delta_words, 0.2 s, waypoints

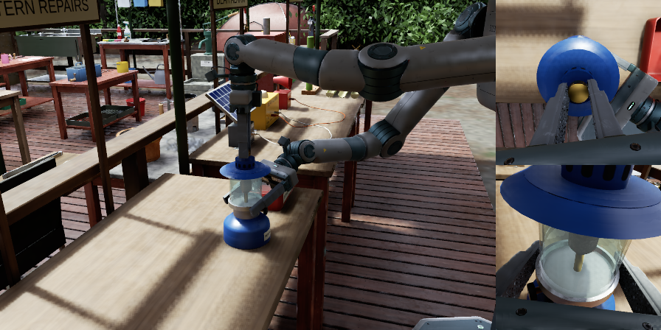R -30 530 1111, -70 34 -63, -67 0 74, 97. L -16 383 1124, 0 100 0, 16 0 99, 27. Base. Camera 1442, -1 35 94, 100 2 0

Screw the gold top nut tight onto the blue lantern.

R up 1 tipaway 0 close 10 L right 1 cw 36 close 27 B500500500
